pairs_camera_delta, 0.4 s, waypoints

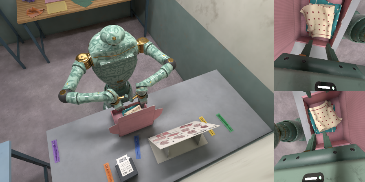R -105 114 1183, 32 40 86, 38 78 -50, 23. L 31 97 1214, 0 58 82, -37 -76 54, 45. Base. Camera 2039, 1 -55 -84

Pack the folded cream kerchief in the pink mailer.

R: position x=+2 y=+5 z=+4 rotation rx=-2.6 ry=-4.5 rz=-4.3 grip=+3 | L: position x=+20 y=-11 z=+1 rotation rx=+0.9 ry=-3.5 rz=-4.9 | base forward=+0 left=-1 turn_left=+0.0
